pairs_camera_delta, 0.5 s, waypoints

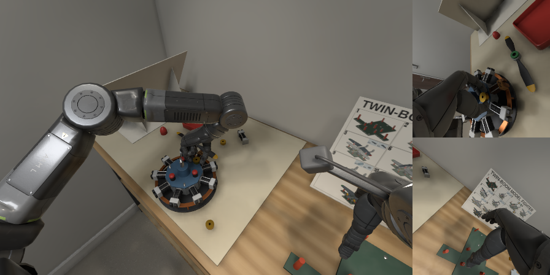R 246 135 303, 8 73 68, 67 -54 51, 96, tips 15 -12 123, 21 106 124, 4 106 125, -13 107 122, -28 104 102. L -31 70 603, -3 86 50, 91 23 -35, 22, tips 15 -28 124, 25 -64 126, 7 -66 126, -10 -42 56, -22 -41 51. Base. Camera 1398, -8 -73 -68

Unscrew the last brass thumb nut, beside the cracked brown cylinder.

R: position x=+0 y=+0 z=+0 | L: position x=+0 y=+0 z=+1 rotation rx=+0.0 ry=+0.2 rz=+0.1 grip=+6 thumb thumb_x=+0 thumb_y=+2 thumb_z=+0 index index_x=-1 index_y=-5 index_z=-1 middle middle_x=+0 middle_y=-2 middle_z=-1 ring ring_x=+0 ring_y=+0 ring_z=+4 little little_x=+0 little_y=+2 little_z=+3 | base forward=+0 left=+0 turn_left=+0.0
